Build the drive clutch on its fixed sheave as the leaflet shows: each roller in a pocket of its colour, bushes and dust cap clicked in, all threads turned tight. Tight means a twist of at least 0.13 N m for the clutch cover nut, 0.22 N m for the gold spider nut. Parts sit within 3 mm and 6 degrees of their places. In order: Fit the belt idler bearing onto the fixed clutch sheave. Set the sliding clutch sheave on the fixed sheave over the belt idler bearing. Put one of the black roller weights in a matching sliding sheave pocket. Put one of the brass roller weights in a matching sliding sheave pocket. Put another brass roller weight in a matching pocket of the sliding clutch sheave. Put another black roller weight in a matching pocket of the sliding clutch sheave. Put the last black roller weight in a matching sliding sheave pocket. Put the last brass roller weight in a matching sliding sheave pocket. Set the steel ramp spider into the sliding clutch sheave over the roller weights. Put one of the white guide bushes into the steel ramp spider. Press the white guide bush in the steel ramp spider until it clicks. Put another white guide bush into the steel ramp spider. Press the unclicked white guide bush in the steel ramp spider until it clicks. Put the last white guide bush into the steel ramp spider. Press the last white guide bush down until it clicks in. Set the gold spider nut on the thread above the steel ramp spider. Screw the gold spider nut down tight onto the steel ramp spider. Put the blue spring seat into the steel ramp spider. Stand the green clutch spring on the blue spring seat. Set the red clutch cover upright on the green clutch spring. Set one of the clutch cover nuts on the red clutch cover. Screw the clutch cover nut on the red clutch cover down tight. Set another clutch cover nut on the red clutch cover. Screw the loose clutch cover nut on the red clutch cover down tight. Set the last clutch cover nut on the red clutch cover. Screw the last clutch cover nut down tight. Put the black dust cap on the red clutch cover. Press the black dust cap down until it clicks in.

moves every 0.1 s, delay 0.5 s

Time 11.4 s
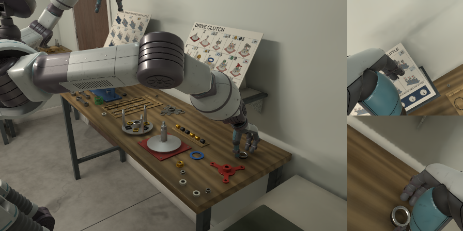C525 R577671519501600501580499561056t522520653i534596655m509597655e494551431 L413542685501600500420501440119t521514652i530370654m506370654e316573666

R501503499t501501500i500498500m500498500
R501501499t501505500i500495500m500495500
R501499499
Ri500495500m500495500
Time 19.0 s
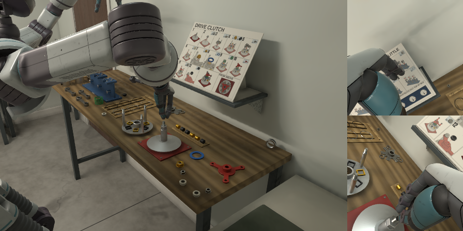C525 R493637541500600501541499591000t522551653i534564654m509564654e482532413 L412542685501600500420500440119t521514652i530370654m506370654e316574666

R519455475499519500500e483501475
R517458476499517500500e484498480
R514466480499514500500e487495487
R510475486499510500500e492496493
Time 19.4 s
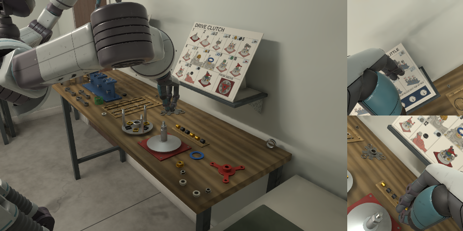C525 R499621532500600501560499580000t522551653i534564654m509564654e475530401 L412542685501600500420501440119t521514652i530370654m506370654e316574666

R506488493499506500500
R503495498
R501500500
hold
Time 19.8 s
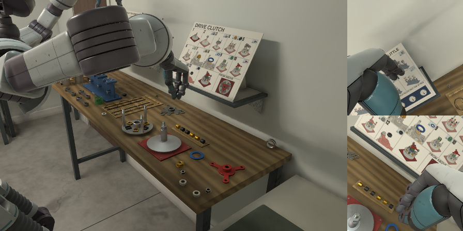C525 R507603522500600501578500563000t522551653i534564654m509564654e468531392 L412542685501600500420500440119t521514652i530370654m506370654e316574666

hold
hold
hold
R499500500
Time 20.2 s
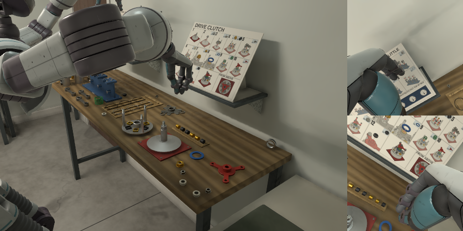C525 R508601521500600501580500560000t522551653i534564654m509564654e467530391 L412542685501600500420500440119t521514652i530370654m506370654e316574666

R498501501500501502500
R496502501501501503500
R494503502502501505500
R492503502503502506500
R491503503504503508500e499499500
